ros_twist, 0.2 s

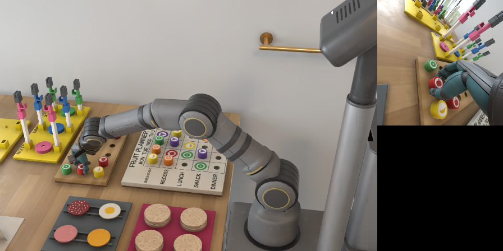R 630 -133 43, 0 0 -100, 72 -70 0, 24, tips 13 21 104, 20 58 105, 5 58 105. Base. Camera 119 970 984, 14 -82 -56, -99 -16 -1

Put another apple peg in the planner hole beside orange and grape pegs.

twist: {linear: {x: -0.025, y: -0.016, z: 0.093}, angular: {x: 0.00, y: 0.00, z: 0.00}}
gripper: {position: 0.009}
thumb: {thumb_x: 0.000, thumb_y: 0.002, thumb_z: 0.001}
index: {index_x: 0.000, index_y: 0.000, index_z: 0.000}
middle: {middle_x: 0.000, middle_y: 0.000, middle_z: 0.000}
cmd_vel: {linear: {x: 0.000, y: 0.000}, angular: {z: 0.00}}
